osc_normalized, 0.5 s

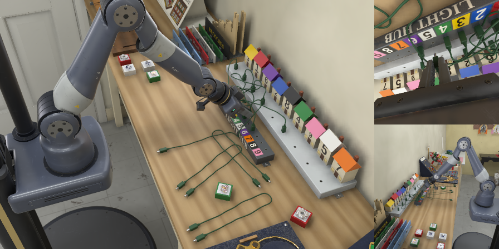R 629 -38 937, 70 -5 -71, 7 100 0, 11. Base. Camera 117 -913 1848, 24 68 -70, 94 -33 0

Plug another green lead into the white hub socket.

[-0.001, 0.000, -0.211, 0.006, 0.020, 0.000, 1.00, 0.000, 0.000, 0.000]
